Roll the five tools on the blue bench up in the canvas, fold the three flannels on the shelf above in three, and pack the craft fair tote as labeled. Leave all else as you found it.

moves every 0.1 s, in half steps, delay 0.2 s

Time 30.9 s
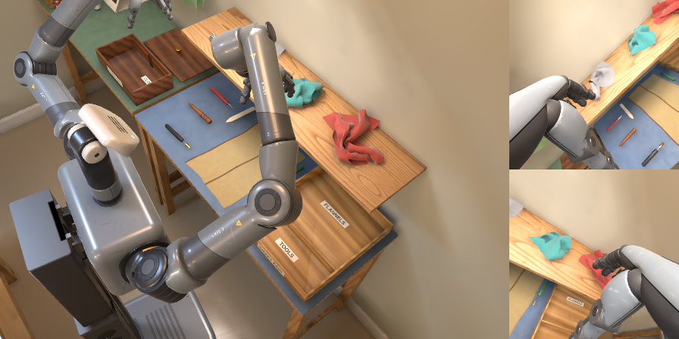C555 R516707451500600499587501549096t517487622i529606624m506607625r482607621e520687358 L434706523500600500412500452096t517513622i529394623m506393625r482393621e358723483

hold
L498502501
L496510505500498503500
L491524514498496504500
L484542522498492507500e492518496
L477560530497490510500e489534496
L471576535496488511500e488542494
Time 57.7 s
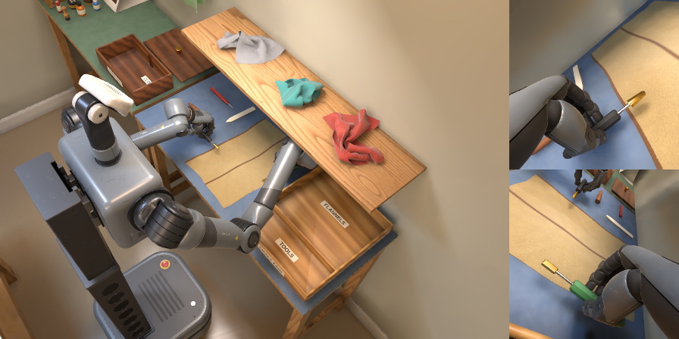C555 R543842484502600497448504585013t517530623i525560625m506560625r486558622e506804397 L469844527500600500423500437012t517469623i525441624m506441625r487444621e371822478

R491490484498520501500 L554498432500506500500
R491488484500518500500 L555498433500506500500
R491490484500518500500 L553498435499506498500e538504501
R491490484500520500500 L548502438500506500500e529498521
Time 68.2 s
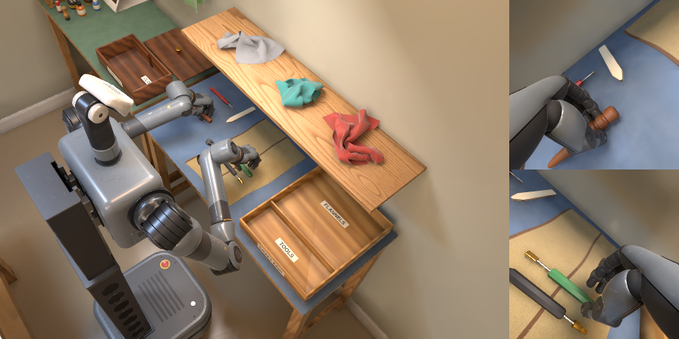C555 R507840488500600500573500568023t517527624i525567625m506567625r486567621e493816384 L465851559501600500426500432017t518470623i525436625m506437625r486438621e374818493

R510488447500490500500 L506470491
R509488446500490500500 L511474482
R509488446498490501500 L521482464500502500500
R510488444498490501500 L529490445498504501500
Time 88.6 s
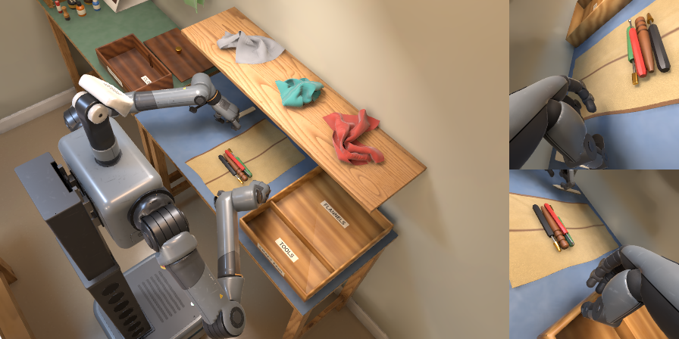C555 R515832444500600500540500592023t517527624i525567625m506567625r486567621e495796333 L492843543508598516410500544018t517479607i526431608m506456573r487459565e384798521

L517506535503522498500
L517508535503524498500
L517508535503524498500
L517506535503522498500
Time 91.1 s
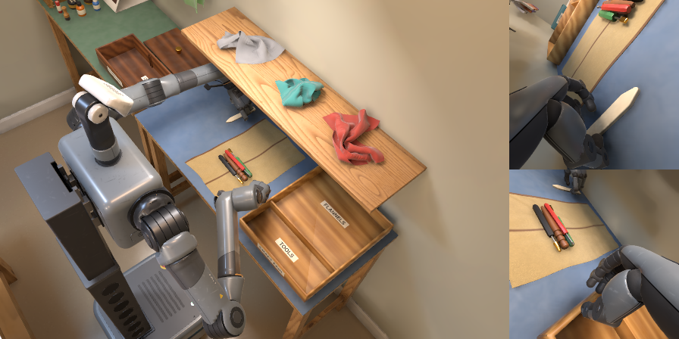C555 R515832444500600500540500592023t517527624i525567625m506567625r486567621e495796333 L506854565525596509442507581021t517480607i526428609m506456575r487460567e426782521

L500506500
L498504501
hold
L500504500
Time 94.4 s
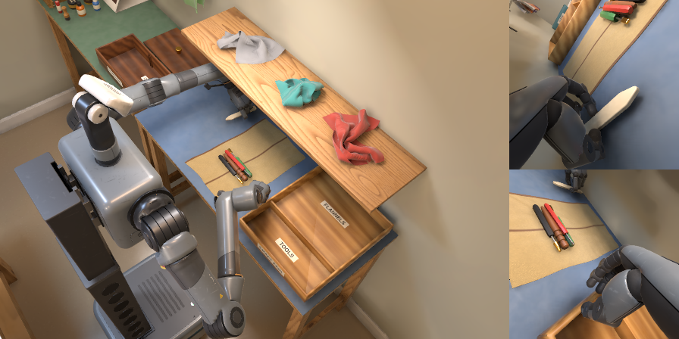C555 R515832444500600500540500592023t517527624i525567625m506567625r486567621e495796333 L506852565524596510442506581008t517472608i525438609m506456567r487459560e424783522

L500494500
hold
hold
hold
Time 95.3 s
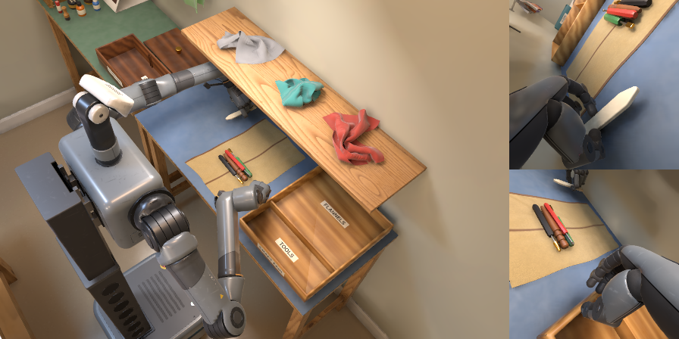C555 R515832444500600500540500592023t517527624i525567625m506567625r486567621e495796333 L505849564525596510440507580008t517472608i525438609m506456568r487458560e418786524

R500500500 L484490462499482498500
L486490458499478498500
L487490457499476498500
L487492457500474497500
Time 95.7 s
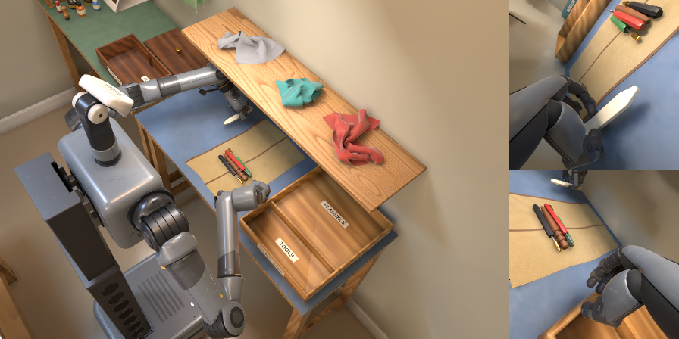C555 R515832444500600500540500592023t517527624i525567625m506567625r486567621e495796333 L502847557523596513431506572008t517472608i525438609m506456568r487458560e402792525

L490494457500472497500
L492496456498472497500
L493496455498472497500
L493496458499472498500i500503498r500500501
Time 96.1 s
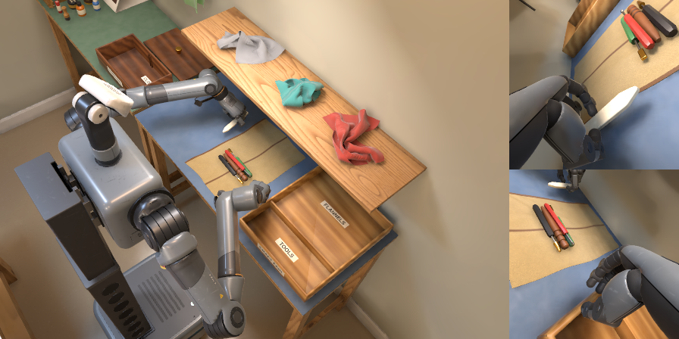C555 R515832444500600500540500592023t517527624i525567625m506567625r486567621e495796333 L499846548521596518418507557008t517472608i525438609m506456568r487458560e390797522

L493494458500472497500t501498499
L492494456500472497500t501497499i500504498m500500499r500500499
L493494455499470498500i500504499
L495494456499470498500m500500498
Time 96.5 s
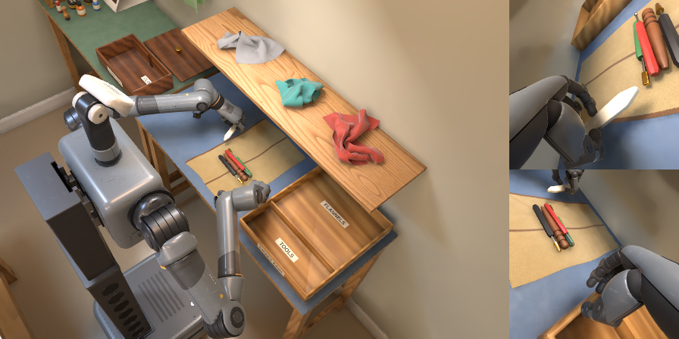C555 R515832444500600500540500592023t517527624i525567625m506567625r486567621e495796333 L498845540518596522408509538008t517472608i525438608m506456568r487458561e382802518

L493496458500472497500t501496499r500500499
L493496458500472497500t501497499
L493494458500470497500i500503499
L493494458499470498500
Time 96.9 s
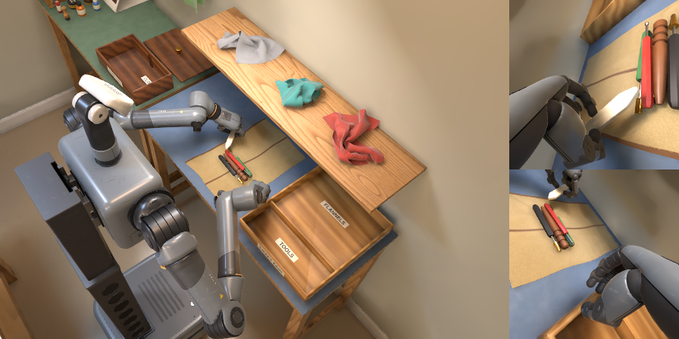C555 R515832444500600500540500592023t517527624i525567625m506567625r486567621e495796333 L496844530515596525402510518008t517472608i525439609m506456566r487458559e379809509

L492494456499470498500m500500501r500500501
L492494456500470497500
L493496458502470499500
L495496461502472499500
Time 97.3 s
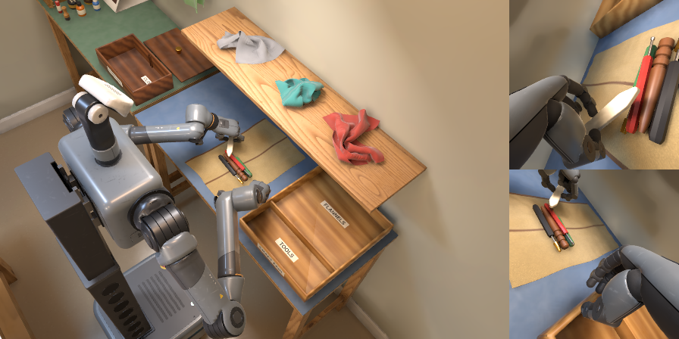C555 R515832444500600500540500592023t517527624i525567625m506567625r486567621e495796333 L494843521510596527401512495008t517472608i525438609m506456566r487458559e379817498

L498496461500472497500t501496498i500504498m500500499r500500499
L499500463500472497500
L503504465500474497500
L506504468503476498500
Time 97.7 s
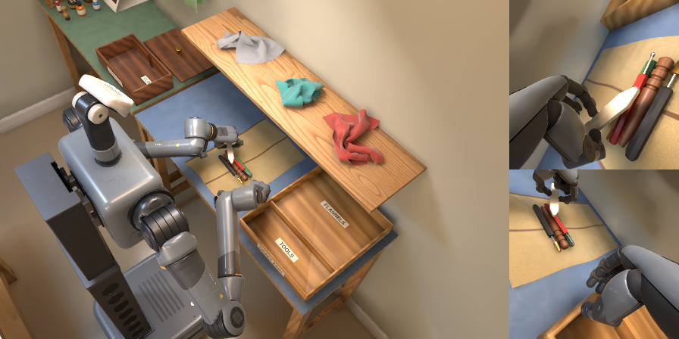C555 R515832444500600500540500592023t517527624i525567625m506567625r486567621e495796333 L493842511506596529405514471008t517472608i525439609m506456567r487458559e382822484

L506504468503476498500t501497499i500503499
L506506468502476496500t501498499i500502499m500500501r500500501e518502484
L506506468500476497500m500500502e517498502
L507506470502478496500r500500502e520498510
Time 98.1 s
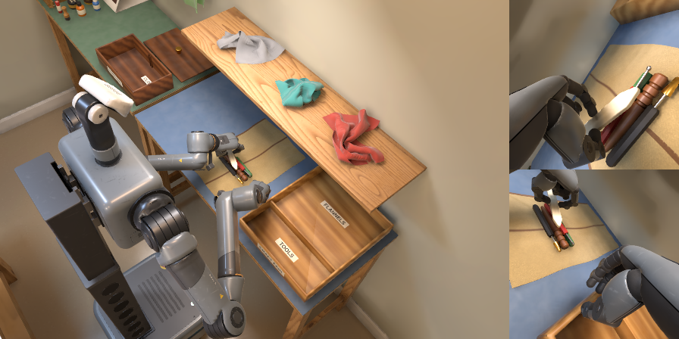C555 R515832444500600500540500592023t517527624i525567625m506567625r486567621e495796333 L493843505502595531411516456007t517472608i525439609m506456566r487458559e385824477

L507506470502480496500e523500510
L503510475502482499500i500503499e519500508
L504512482500488500500t501497499e515498506
L503516490500494500500i500504499m500500499r500500499
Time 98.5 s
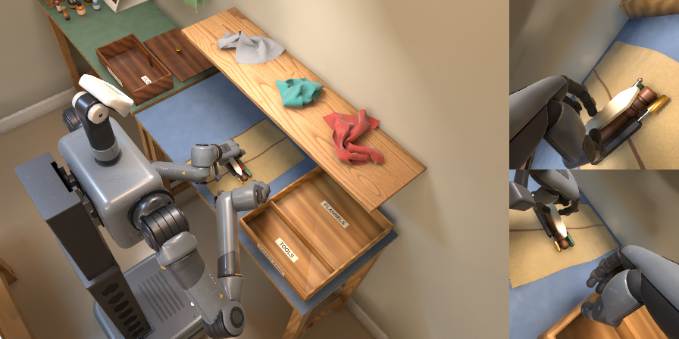C555 R515832444500600500540500592023t517527624i525567625m506567625r486567621e495796333 L495845498500595533421520442008t517472608i525438609m506456568r487458561e389824478

L502516496t501498499i500503499
L499516498m500499500
L500512500m500500501r500500501
L500508500
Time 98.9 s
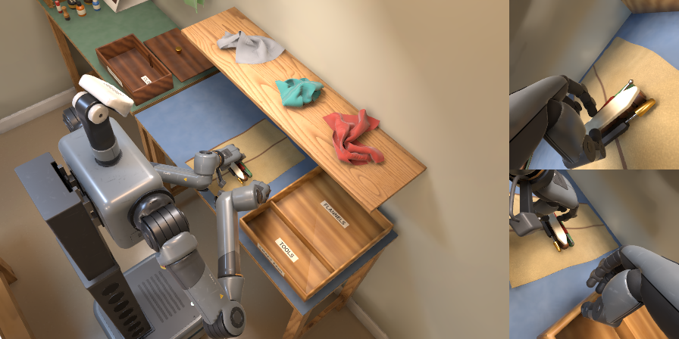C555 R515832444500600500540500592023t517527624i525567625m506567625r486567621e495796333 L495848496498594533424520438008t517472608i525438609m506456567r487458560e390824479

L502504499
hold
hold
hold
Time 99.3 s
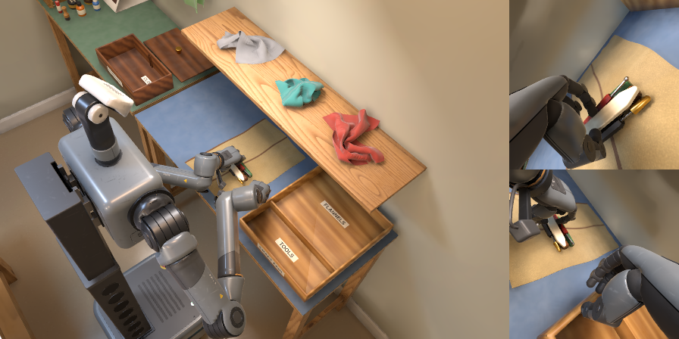C555 R515832444500600500540500592023t517527624i525567625m506567625r486567621e495796333 L495850496498594533424520438008t517472608i525438609m506456568r487458561e390824478

Lt500499500i500501500
Lt501500500i500501500
Lt500501500i500499500
Lt500502500i500498500
Lt500506500i501492500m500500503r500501502
Lt500504500m500500504r500501504
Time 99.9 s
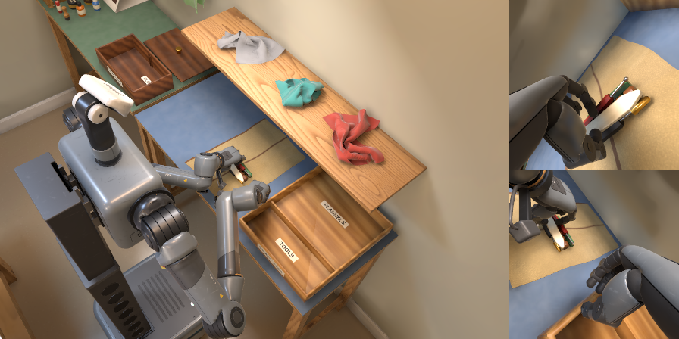C555 R515832444500600500540500592023t517527624i525567625m506567625r486567621e495796333 L495850496498594533424520438008t518472608i525439609m506456568r487458561e390824478

Lm500500505r500501504
Lr500500503
Lm500500502r500500502
L497500500m500500501
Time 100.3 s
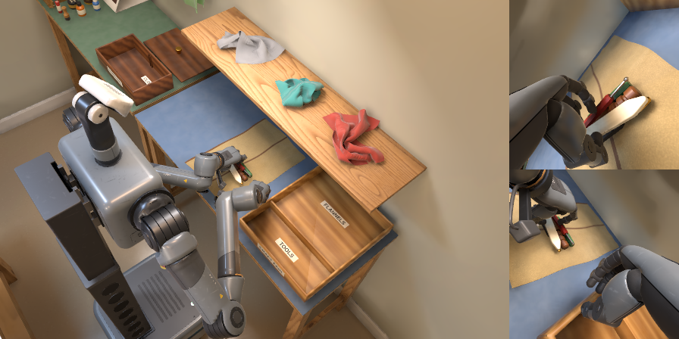C555 R515832444500600500540500592023t517527624i525567625m506567625r486567621e495796333 L495850496498594533424520438016t517477608i526431609m506456572r487459565e390824478

L496498498m500500501
L496498498
L496494498
L496490498
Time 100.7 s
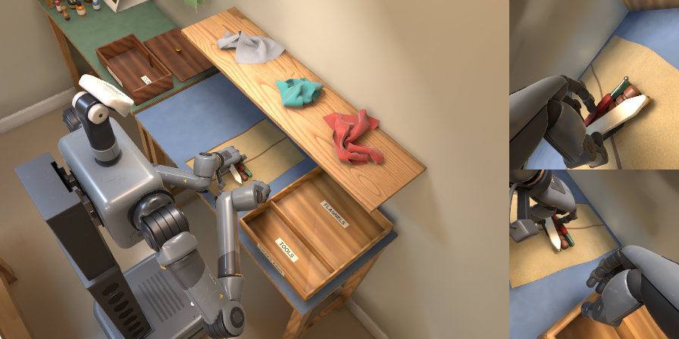C555 R515832444500600500540500592023t517527624i525567625m506567625r486567621e495796333 L495849495498594533424520438017t517477608i526431609m506456575r487459566e390824478

L496482498
L497472500
L494468502497498500500
L486470505494500499500
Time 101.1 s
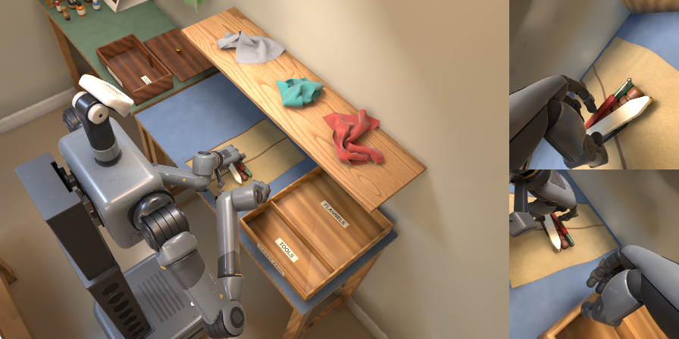C555 R515832444500600500540500592023t517527624i525567625m506567625r486567621e495796333 L494847495498594533424520438017t517477608i526431609m506456575r487459566e390824478

L473476508492502499500
L458482511487502500500
L448486514480502500500
L442488516478504501500e447496503
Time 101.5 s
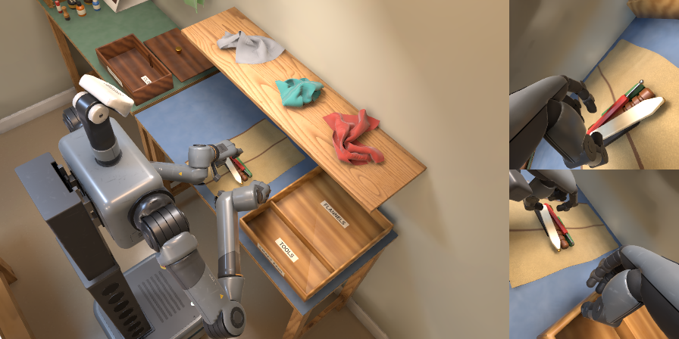C555 R515832444500600500540500592023t517527624i525567625m506567625r486567621e495796333 L490841496499596528424517437017t517477608i526431609m506456575r487459566e388824478

L442490516477504500500e444492502
L442490516477502500500
L446490515480502500500
L452492513483502500500
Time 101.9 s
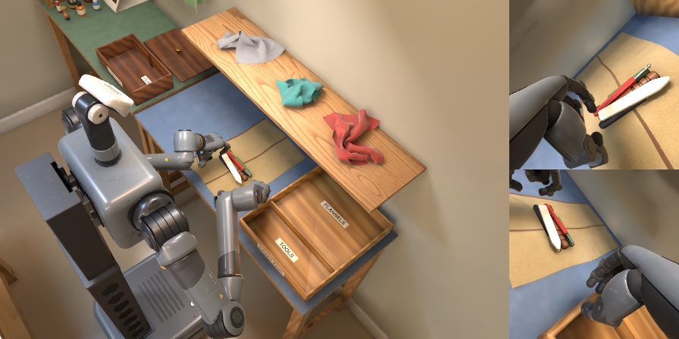C555 R515832444500600500540500592023t517527624i525567625m506567625r486567621e495796333 L478838499500599512422507437017t517477608i526431609m506456575r487459566e376823478

L467496510487502500500
L482498506493502500500
L492498503
hold
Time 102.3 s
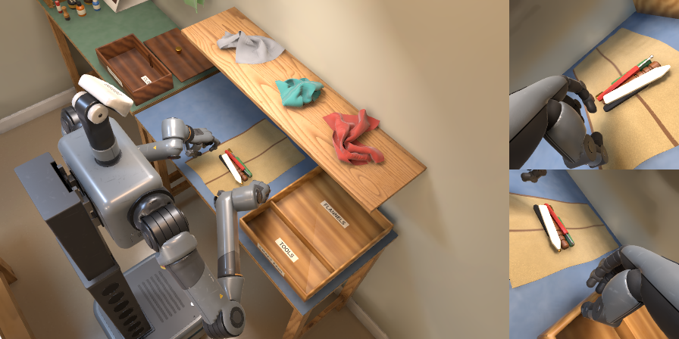C555 R515832444500600500540500592023t517527624i525567625m506567625r486567621e495796333 L469837501500600501421501438017t517477608i526431609m506456575r487459566e367821476

hold
hold
Lt500502503i500496505m500500504r500501501
Lt499511512i501485514m500496521r500502513
Lt499524515i502472515m500476542r500487540
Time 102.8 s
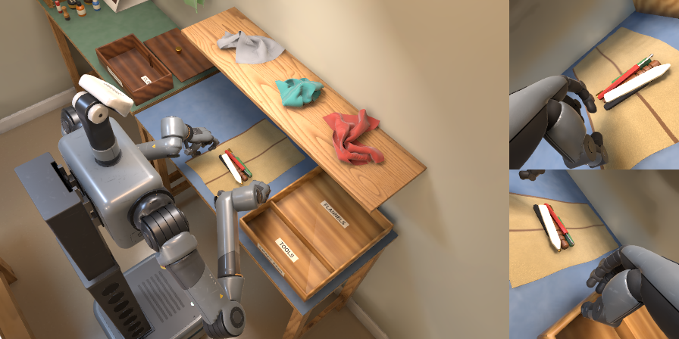C555 R515832444500600500540500592023t517527624i525567625m506567625r486567621e495796333 L469837501500600500421500439017t517477608i526430609m506456575r487460566e367821476

Lt500530511i503470508m500445544r497456552
Lt500525503m500447528r495439540
Li501492498m500462508r496450516
Li500498499m500482499r497472500
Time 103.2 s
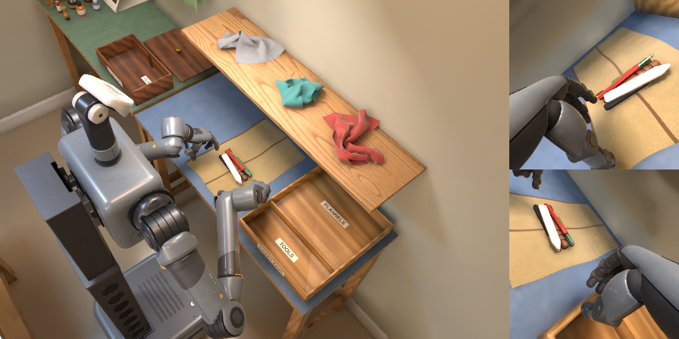C555 R515832444500600500540500592023t517527624i525567625m506567625r486567621e495796333 L469837501500600500421500438077t516504624i529398625m506421623r486436616e367821476

Lr499487498
hold
hold
R494502505501504502500t500497500i500503500m500503500r500503500 L497502500t500491502i500501500m500504500r500503500
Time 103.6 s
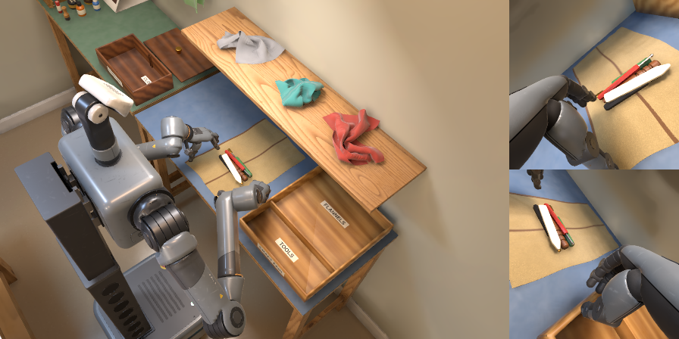C555 R515832444500600500540500592023t517527624i525567625m506567625r486567621e495796333 L469837501500600500421500438096t516512622i529398625m506394624r482395622e367821476

R486504511501508502500t500491500i501508500m500508500r499508500 L496506498499500498500t500485502i499507500m500510500r501509500
R478506517502512503500t500491500i501509500m500509500r499509500 L494508499t500483501i499510499m500513500r501511500
R473508521504516502500 L494508499499500498500t500488500m500513500r501511499
R471508525504518502500 L494510499498500497500t500490500i499507499m500512500r501511500
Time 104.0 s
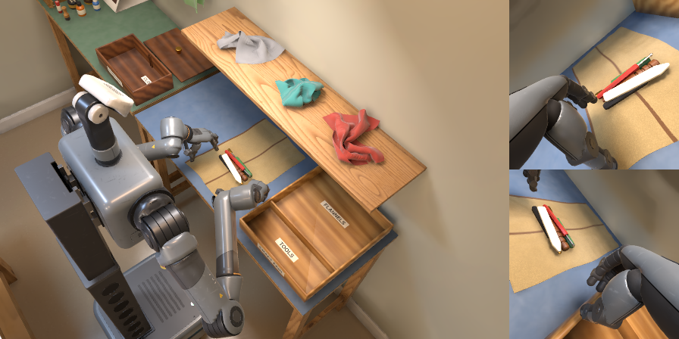C555 R513832445499600501544500590033t517522624i526572625m506572625r485572621e494798334 L468837500501600500421500438083t516502624i528404626m506400624r483400621e366821476

R469508526504518502500 L493510498t500492500i499510500m500512500r501511500
R471508525504518502500 L493508498499500498500t500490500i499513500m500512500r501512500
R473510523504518502500 L494510499499500498500t500494500i499511500m500510500r501512500
R470510523505518504500 L494510499498500497500i500505500m500505500r500505500
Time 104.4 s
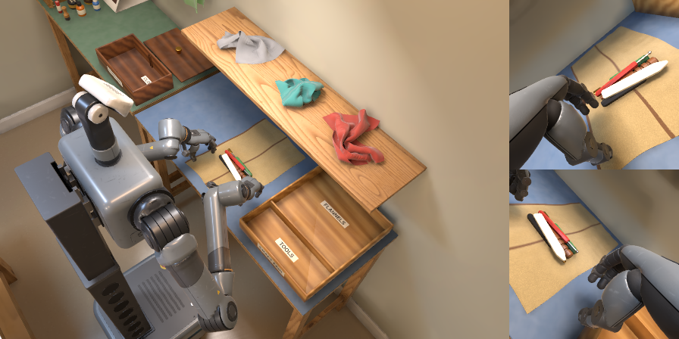C555 R507834450498600504555498583042t517518624i526576625m506576625r485576621e490805339 L467839500502600498421501439056t517489624i527416625m506416624r484414621e363820474

R468510524505516504500 L494510499499500496500t500498500i500502500m500503500r500504500
R470512523502516503500 L492510499t500499500i500501500m500501500
R473514521501516502500 L493510498498500497500t500495500i500504500m500502500
R476518518501514502500 L494510499t501500500i500501500m500500501
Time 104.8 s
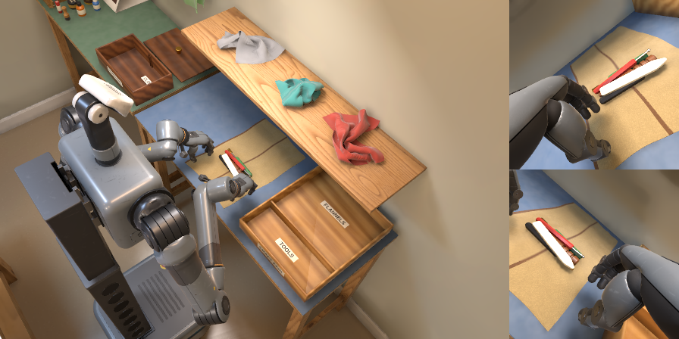C555 R500836456496600508567497574042t517518624i526576625m506576625r485576621e484813347 L466842500504600498421502438044t517484624i526423625m506423624r485423621e359819473

R476520515501512502500 L493510498498498497500t500496500i500502500m500502500
R478522514500512500500 L493510498t500501500i500498500m500499500
R480522513500510500500 L493510498499500498500m500500499
R481522512500510500500 L494510499499500498500m500499500
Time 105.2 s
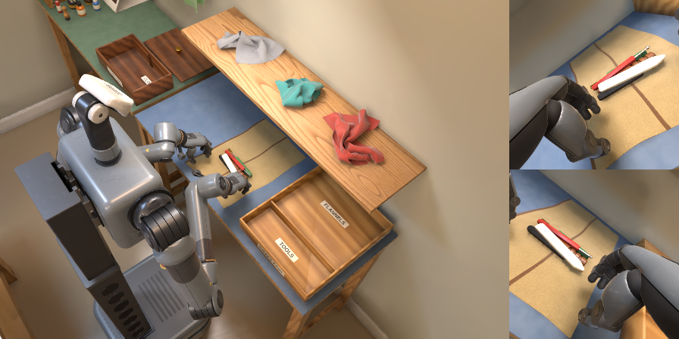C555 R495840460496600509573497568042t517518624i526576625m506576625r485576621e480816351 L465844499507600496422503438039t517481624i526426625m506425625r485423621e357818471

R483522510500508500500 L496510498
R484520509502506499500 L499510498499500498500
R489516506502504499500 L499510498
R494514502500502500500 L497510500
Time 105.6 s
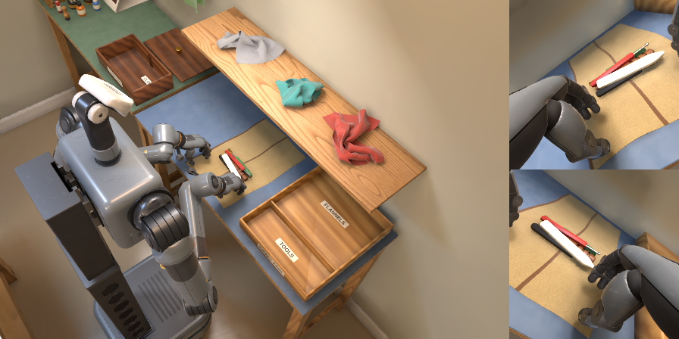C555 R492845462497600509578497563042t517518624i526576625m506576625r485576621e476819354 L463846499507600495422503438042t517483624i526424625m506424624r485423621e355817470

R498514501 L499510498
R498512501 L499508498
R498510501 L499508498
hold
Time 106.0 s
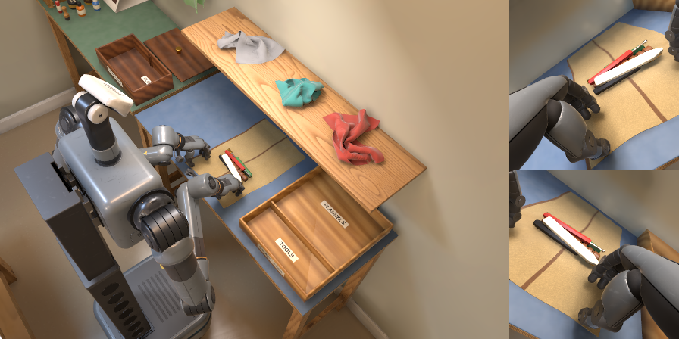C555 R490848463497600509579496562042t517518624i526576625m506576625r485576621e475820355 L463848499508600495422503438042t517483624i526424625m506424625r485423621e354817469

R500502500 L500502500
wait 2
R500502500 L500502500
R500506500499500498500 L502506499503500500500
R500510500 L503510500
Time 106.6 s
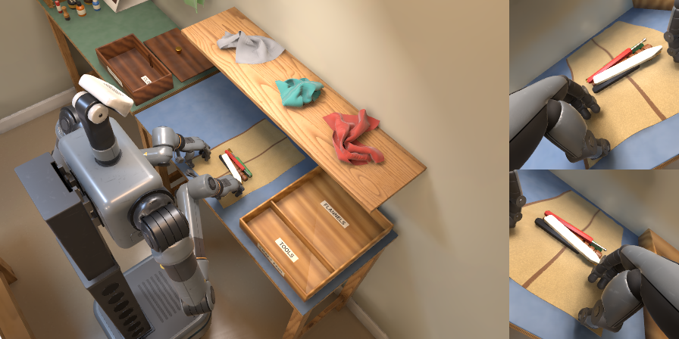C555 R490849463497600509579496562042t517518624i526576625m506576625r485576621e475820354 L463849499508600495422503438042t517483624i526424625m506424625r485423621e353817469

R500510500496500498500e508500504 L503510500502500503500
R500510500 L501510502502500503500
R501510502 L501510502
R500506500499500498500 L500506500503500500500
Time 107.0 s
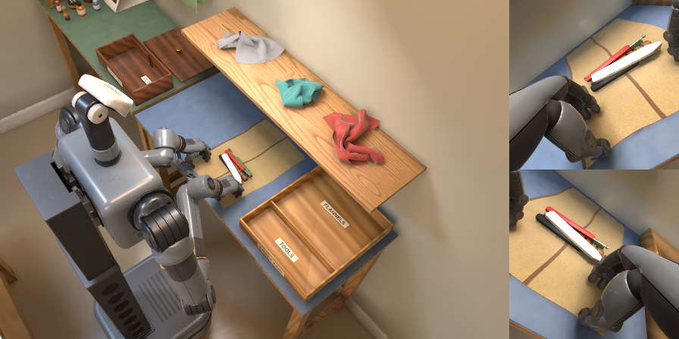C555 R490851463499600507579497562042t517518624i526576625m506576625r485576621e475820355 L463851499506600497422503438042t517483624i526424625m506424625r485423621e354817469

R499504498 L500502500
hold
hold
hold
L500502500
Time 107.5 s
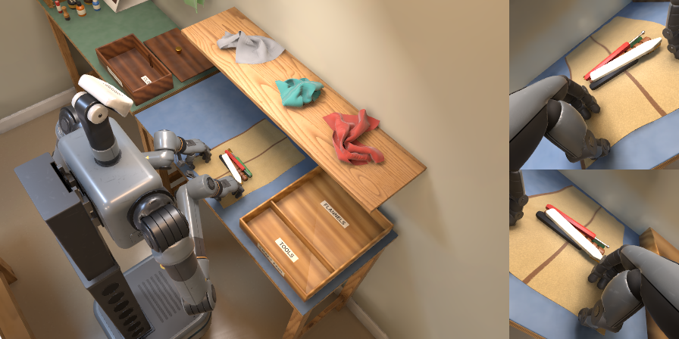C555 R490852463499600506579497562042t517518623i526576625m506576625r485576621e475820355 L463852499506600498422504438042t517483624i526424625m506424625r485423621e354817469

L500504500498500501500
R500504500498500501500t501499500
L500506500
hold
hold
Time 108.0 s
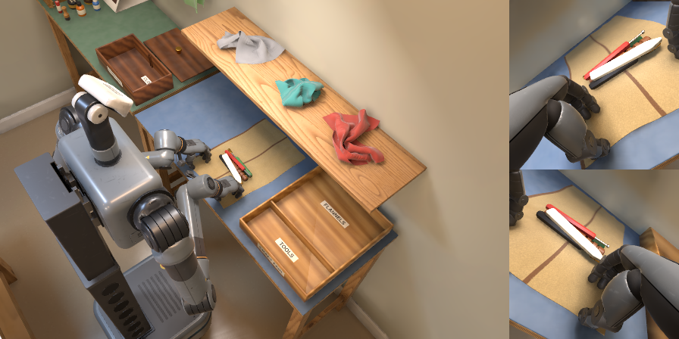C555 R490852463499600506579497562041t517518623i526576625m506576625r485576621e475820356 L463852499506600498422503438042t517482624i526424625m506424625r485423621e354817469

Rt500502501i500496500m500497500r500498500 Lt500497500i500503500m500503500r500503500
Rt500504500i499494499m500495500r500495500 L501504502t500495500i500505500m500505500r500505500
R501504502i499494500m500495500 Lm500505500r500505500
Rt500505500i499494500m500495500r500495500 Lt500495500i500505500m500505500r500505500
Rt500505500i500495500m500495500r500496500 Lt500494500i500505500m500505500r500505500
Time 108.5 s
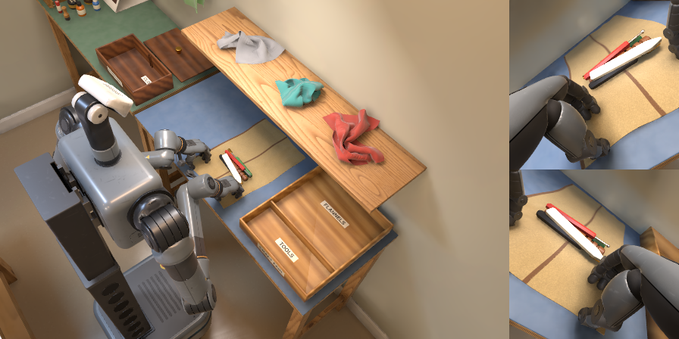C555 R490852463499600506579498562038t517519624i526573625m506574625r485575621e476820356 L463852499505600497422503438039t517482624i526426625m506426625r485426621e355817469

Ri499494500m500495500r500496500 Lt500499500i500505500m500505500r500505500
Rt500501500i499494500m500495500r500496500 Li500505500m500505500r500505500
Ri499495500m500495500r500496500 Li500505500m500505500r500505500
R501504502i499494500m500495500r500496500 Li500505500m500505500r500505500
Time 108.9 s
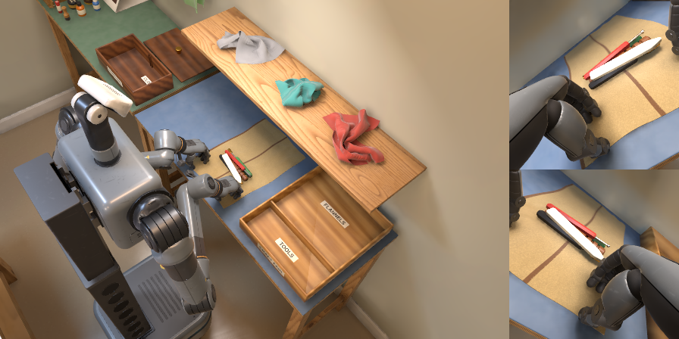C555 R490852463498600506579498562030t517519624i525565625m506567625r486568621e476820356 L463852499505600497422503438032t517481624i525433625m506433625r486433621e355817469

Ri499494500m500495500r500496500 Li500505500m500505500r500505500
Ri499494500m500495500r500496500 Li500505500m500505500r500505500
Ri499494500m500495500r500496500 Li500505500m500505500r500505500
Ri499493500m500495500r500496500 Li500505500m500505500r500506500
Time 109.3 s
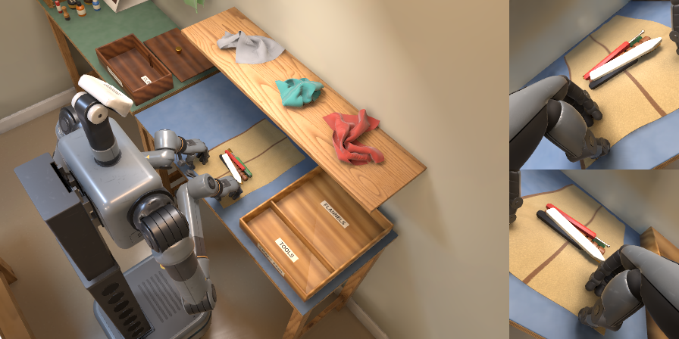C555 R490852463498600506579498562025t517518624i525559625m506562625r486564621e476820356 L464852499505600497422503438027t517482624i525438625m506438625r486438621e355818469

Ri499493500m500495500r500496500 Li500505500m500505500r500506500
Ri499493499m500495500r500496500 Li499505500m500505500r501506500
Rm500494500r500495500 Li499506500m500505500r501506500
Rm500494499r500495500 Li499506500m500505500r501506500
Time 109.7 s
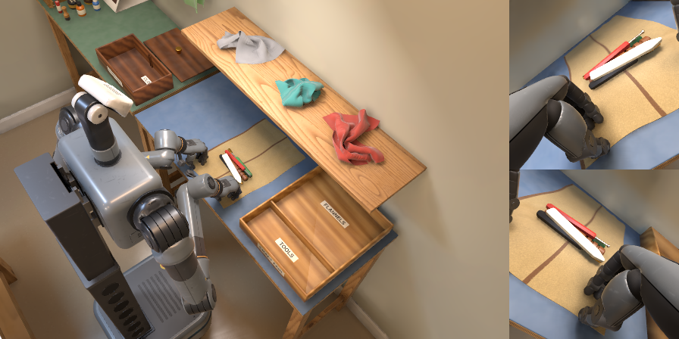C555 R490852463498600506579498562017t517519624i524551625m506555625r486559621e476820356 L464852499505600497422503438020t517482624i524445625m506445625r487446621e355818469

Rt500507500i500502501m500499500r500495500 Lt500494500
Rt501515498i500498500m500499499r501493500 Lt501487499i500504499m500502499
Rt502523495i499493497m500497498 Lt501479496i499507497m500503497
Rt500506499i500499500m500498500r500498500 Lt502473493i499511495m500506497
